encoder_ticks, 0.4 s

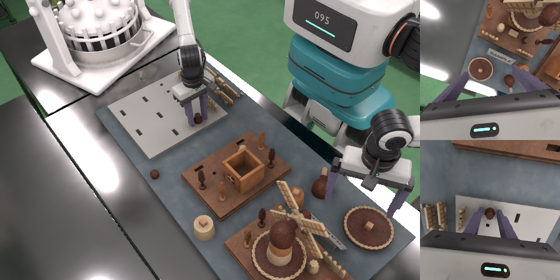R joints 96 47 -114 108 -92 70 -27, 429 -218 39, 0 0 -100, 100 -4 0, 42. L joints 107 76 -99 117 -83 95 -109, 380 360 181, 0 1 -100, 50 -86 -1, 128. Torso joints 361. Base. Camera 910 545 997, -36 -53 -77, -78 62 -6
3142,2579,748,3278,1002,2844,1744,42,3268,2914,922,3374,1104,3134,803,128,361,0,0,2048

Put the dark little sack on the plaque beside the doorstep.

3142,2580,748,3278,1001,2843,1745,24,3268,2914,922,3374,1104,3134,803,128,361,0,0,2048
